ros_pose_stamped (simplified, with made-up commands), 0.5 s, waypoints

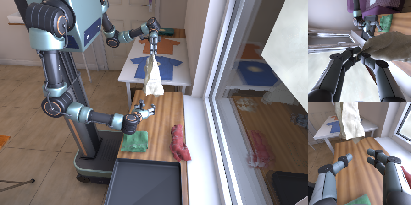R 396 -110 171, 24 91 -34, 97 -25 0, 34, tips 0 -26 146, 12 25 146, -12 25 146. L 409 100 393, 7 -92 -37, -6 37 -93, 0, tips 0 2 145, 12 -5 147, -12 -2 146. Base. Camera 488 -839 846, -6 75 -66, 100 8 1
right_pose: {position: {x: 0.3959, y: -0.1101, z: 0.1707}, orientation: {x: -0.649, y: -0.501, z: -0.453, w: 0.351}}
right_gripper: {position: 0.0339}
right_thumb: {thumb_x: 0.0000, thumb_y: -0.0263, thumb_z: 0.1457}
right_index: {index_x: 0.0115, index_y: 0.0246, index_z: 0.1464}
right_middle: {middle_x: -0.0115, middle_y: 0.0248, middle_z: 0.1463}
left_pose: {position: {x: 0.4095, y: 0.1002, z: 0.3935}, orientation: {x: -0.047, y: 0.827, z: -0.560, w: 0.013}}
left_gripper: {position: 0.0000}
left_thumb: {thumb_x: 0.0000, thumb_y: 0.0019, thumb_z: 0.1453}
left_index: {index_x: 0.0115, index_y: -0.0047, index_z: 0.1466}
left_middle: {middle_x: -0.0115, middle_y: -0.0019, middle_z: 0.1463}
base: {forward: 0.0000, left: 0.0000, turn_left: 0.000}

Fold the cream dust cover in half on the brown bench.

right_pose: {position: {x: 0.3960, y: -0.1104, z: 0.1707}, orientation: {x: -0.649, y: -0.501, z: -0.453, w: 0.351}}
right_gripper: {position: 0.0342}
right_thumb: {thumb_x: 0.0000, thumb_y: -0.0266, thumb_z: 0.1457}
right_index: {index_x: 0.0115, index_y: 0.0250, index_z: 0.1465}
right_middle: {middle_x: -0.0115, middle_y: 0.0252, middle_z: 0.1463}
left_pose: {position: {x: 0.4097, y: 0.1058, z: 0.3889}, orientation: {x: -0.125, y: 0.867, z: -0.482, w: -0.009}}
left_thumb: {thumb_x: 0.0000, thumb_y: -0.0239, thumb_z: 0.1279}
left_index: {index_x: 0.0115, index_y: 0.0158, index_z: 0.1356}
left_middle: {middle_x: -0.0115, middle_y: 0.0178, middle_z: 0.1347}
